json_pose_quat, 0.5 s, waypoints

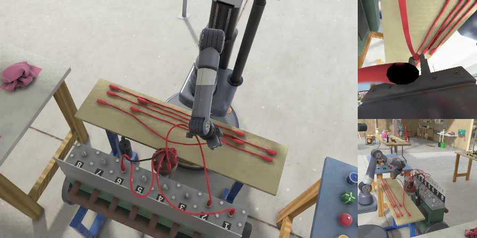R 425 196 122, -31 41 -86, -80 -59 0, 16. Base. Camera 1100 217 1419, -47 -15 -87, -37 93 4
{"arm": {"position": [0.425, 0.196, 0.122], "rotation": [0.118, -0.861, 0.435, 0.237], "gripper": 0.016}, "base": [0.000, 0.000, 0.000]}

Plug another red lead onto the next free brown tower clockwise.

{"arm": {"position": [0.441, 0.149, 0.156], "rotation": [0.043, -0.951, 0.261, 0.157], "gripper": 0.000}}
